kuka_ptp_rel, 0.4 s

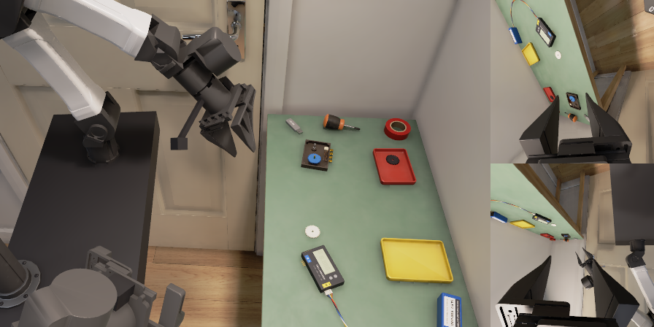R joints 40 -51 147 26 74 -10, 222 -113 993, 44 73 -52, -86 52 0, 75. L joints 2 -21 143 20 84 72, 357 229 930, 60 -13 -79, -72 34 -61, 48. Camera 326 -362 1556, 4 66 -75, 100 -6 1

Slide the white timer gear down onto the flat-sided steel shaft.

L: PTP_REL {A1 5.74, A2 14.48, A3 -6.49, A4 -10.61, A5 -0.76, A6 -22.23}
